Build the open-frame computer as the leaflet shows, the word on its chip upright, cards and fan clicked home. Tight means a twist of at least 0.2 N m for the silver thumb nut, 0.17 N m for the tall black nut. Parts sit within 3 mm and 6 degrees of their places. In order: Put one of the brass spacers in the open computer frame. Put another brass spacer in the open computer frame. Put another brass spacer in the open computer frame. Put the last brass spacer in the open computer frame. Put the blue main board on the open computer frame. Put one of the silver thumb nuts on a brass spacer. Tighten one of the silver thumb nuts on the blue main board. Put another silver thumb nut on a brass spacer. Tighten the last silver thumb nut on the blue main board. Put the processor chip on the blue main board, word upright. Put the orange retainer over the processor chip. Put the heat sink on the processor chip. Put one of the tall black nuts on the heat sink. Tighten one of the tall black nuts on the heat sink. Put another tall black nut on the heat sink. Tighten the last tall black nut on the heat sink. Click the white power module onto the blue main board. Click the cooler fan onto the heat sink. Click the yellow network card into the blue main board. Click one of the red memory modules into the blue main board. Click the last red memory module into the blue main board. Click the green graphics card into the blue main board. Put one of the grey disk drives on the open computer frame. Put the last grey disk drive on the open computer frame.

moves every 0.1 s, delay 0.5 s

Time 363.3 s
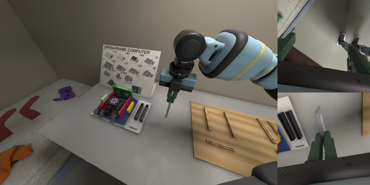C542 R526577322501600500592499461006e597540301 L374592265500600500599500517110e355548192

R479521508
R491523504500501501500
R498518502
R501513500500500500500
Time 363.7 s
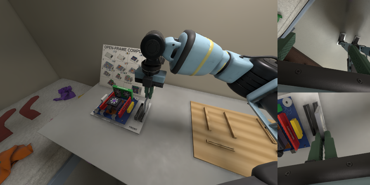C542 R505580330501600500592499461006e576540307 L374593265500600500599500517110e355548192

R501508500
R500504500
hold
hold
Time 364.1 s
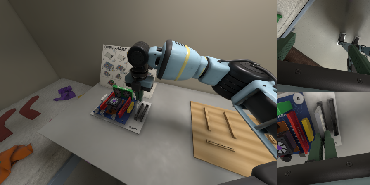C542 R499589332500600500592500460006e571544308 L374592265500600500599500517110e355548192

hold
R500502500
R500503500
R501504500
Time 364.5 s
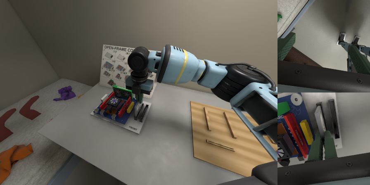C542 R499591332500600500592500461006e571545309 L374592265500600500599500517110e355548192

R501504500
R500505500
R500505500
R500504500
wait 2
